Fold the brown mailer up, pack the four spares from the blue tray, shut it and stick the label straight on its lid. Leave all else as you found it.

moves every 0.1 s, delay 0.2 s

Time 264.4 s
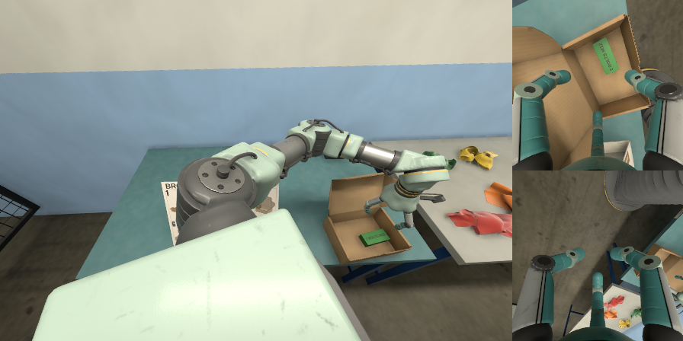C548 R601576190500600500499500600044t500470647i526515647m474515647e590529122 L613632324518598504530499405089t500553647i545474646m455474646e539575354 E569548

L449441515498492503500
L445448521498491503500
L441458528498491503500
L439472537498491503500
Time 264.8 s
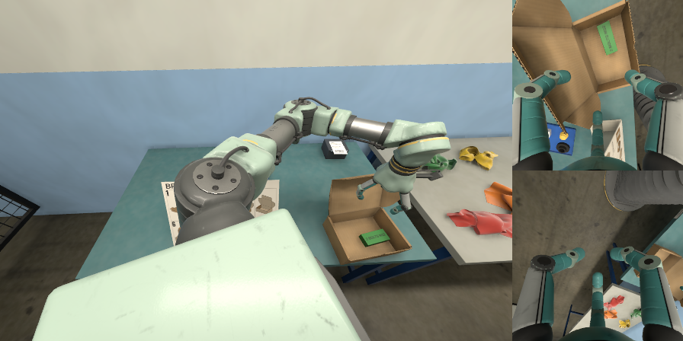C548 R601575190500600500499500600044t500470647i526515647m474515647e590529122 L598614328516599504538498408089t500553647i545474646m455474646e529565363 E569548

L438484543497491503500
L439495548498491502500
L439501550498491502500
L440504551498492502500
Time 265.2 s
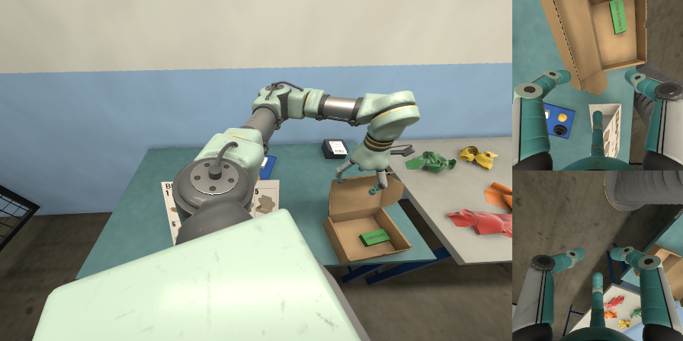C548 R601575190500600500499500600044t500470647i526515647m474515647e590529122 L579607340513599503547496412089t500553647i545474646m455474646e510560371 E569548

L440506550498492502500
L441506550499492502500
L440506550499492502500
L440506551499492502500
